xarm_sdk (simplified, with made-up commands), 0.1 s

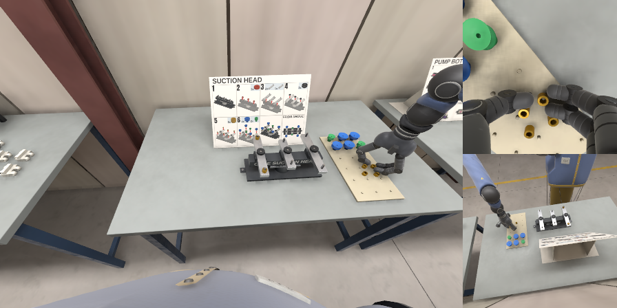R 639 -499 10, 0 -1 -100, -51 -86 1, 17, tips 0 -20 158, 15 19 160, -15 19 160. Base. Camera 132 4 577, 65 11 -75, 16 -99 -1
arm.set_servo_cartesian([639.0, -499.3, 10.0, 179.4, -0.2, -30.5])
arm.set_gripper_position(93)
arm.move_thumb(0.0, -20.4, 158.3)
arm.move_index(15.2, 19.1, 160.0)
arm.move_middle(-15.2, 18.5, 160.0)
base.move(0.0, 0.0, 0.0)

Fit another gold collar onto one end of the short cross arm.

arm.set_servo_cartesian([638.6, -499.4, 6.6, 179.4, -0.2, -30.5])
arm.set_gripper_position(69)
arm.move_thumb(0.0, -16.3, 158.2)
arm.move_index(15.2, 15.1, 160.0)
arm.move_middle(-15.2, 14.6, 159.9)
base.move(-0.1, 0.0, 0.0)
